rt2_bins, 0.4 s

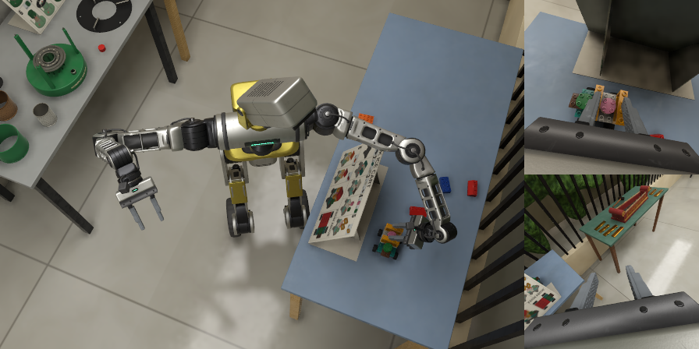R 374 -355 489, 77 28 -57, 34 -94 0, 50. L 382 438 115, -33 -59 -74, -88 48 1, 38. Base. Camera 924 -24 1914, -42 1 -91, 11 99 -4

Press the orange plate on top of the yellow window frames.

0 128 128 128 128 128 128 139 128 128 132 128 128 128 168 128 128 128
